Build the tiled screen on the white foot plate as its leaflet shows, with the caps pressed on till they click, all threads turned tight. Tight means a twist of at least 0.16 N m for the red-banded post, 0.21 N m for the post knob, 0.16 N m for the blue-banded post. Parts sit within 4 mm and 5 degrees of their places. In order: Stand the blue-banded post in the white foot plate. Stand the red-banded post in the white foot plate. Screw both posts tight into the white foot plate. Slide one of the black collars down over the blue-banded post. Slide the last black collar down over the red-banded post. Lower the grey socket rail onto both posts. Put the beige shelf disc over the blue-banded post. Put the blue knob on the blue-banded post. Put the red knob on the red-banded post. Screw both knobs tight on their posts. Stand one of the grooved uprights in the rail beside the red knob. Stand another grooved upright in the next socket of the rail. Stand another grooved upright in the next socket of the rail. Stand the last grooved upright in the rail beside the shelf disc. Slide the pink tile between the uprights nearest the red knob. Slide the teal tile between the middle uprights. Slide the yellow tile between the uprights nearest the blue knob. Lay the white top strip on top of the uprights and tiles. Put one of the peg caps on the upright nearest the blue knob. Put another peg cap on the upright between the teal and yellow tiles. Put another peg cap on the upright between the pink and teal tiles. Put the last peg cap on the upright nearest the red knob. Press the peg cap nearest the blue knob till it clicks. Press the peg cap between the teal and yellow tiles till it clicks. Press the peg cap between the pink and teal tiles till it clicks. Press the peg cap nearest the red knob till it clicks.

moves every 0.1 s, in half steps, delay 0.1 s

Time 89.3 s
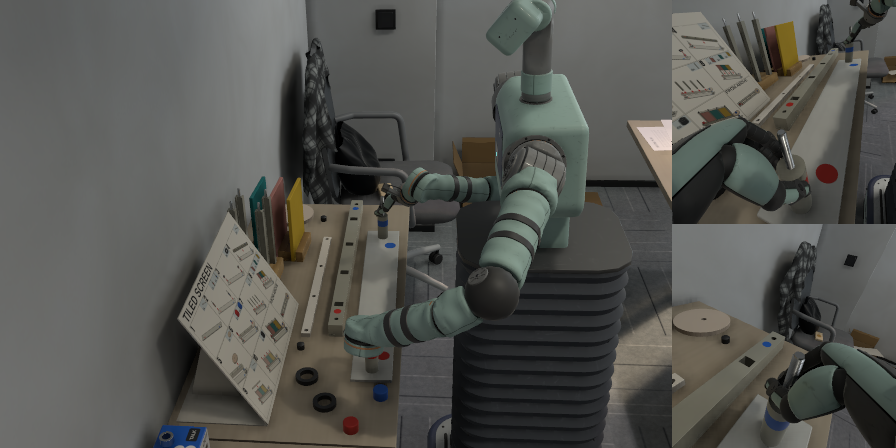C529 R520763729447585502501499600000t527542596i517549604m505553605e612742728 L508764586540585536567500426022t516479605i517444605m503445604e559689525

L503496502500536500500t499463481i499524490m501511496e463508522
Rt494511494 L503494502500536500500t498463481
L500492500500534500500i496521491m501512496
L500492500498534499500
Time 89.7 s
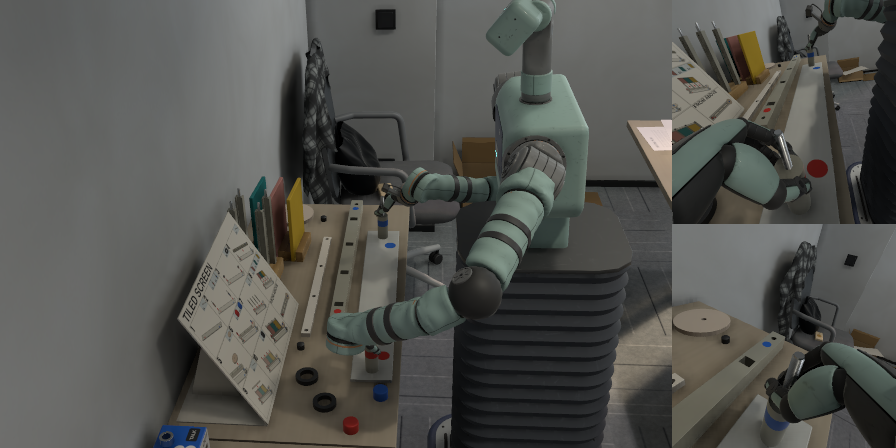C529 R520763729447585502501499600000t527542596i517549604m505553605e612742728 L508764586548585523542501409019t518477604i522447604m503445604e552691529

L500492500498532499500
Rt495514493i500479490m500482493 L497492501500520500500t496466483i492515493m501514495
R508498495 L497492498
L497492498
